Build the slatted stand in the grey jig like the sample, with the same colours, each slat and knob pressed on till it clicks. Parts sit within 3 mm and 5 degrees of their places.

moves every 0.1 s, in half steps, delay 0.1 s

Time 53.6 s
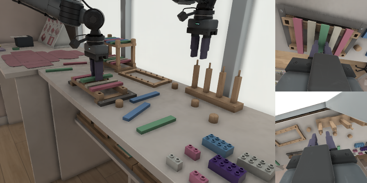C521 R554539451500600500558500418032e483473397 L460563454500600500561500421021e377479469

L500510500
L500512500
L500512500
L500512500
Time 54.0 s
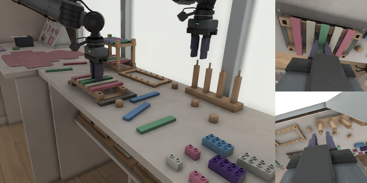C521 R554539451500600500558500418032e483473397 L460565454500600500561500421021e377479468

L500514500
L500516500
hold
hold
R500516500 L500510500
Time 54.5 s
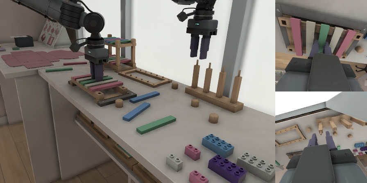C521 R554539451500600500558500418032e483473397 L460565454500600500561500421021e378478468

R501536502 L500504500
R499550503
R500556500 L500502500
R501552497
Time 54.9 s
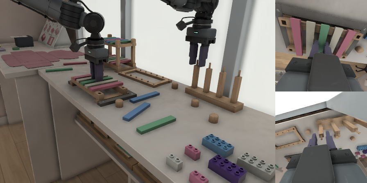C521 R554549451500600499558500418032e484472400 L460565454500600500561500421021e377479468

R500542500
R500528500
R500514500
R502504499
